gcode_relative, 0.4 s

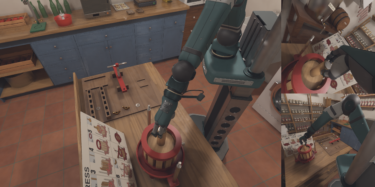R 340 552 240, 6 5 -100, 43 90 7, 28, tips 15 26 124, 24 68 125, 5 68 125. Base. Camera 330 877 774, 18 -68 -71, -98 -21 -5

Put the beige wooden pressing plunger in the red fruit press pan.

G91 G1 X-0.2 Y0.1 Z-56.0 A0.0 B0.0 C0.0 S12.6
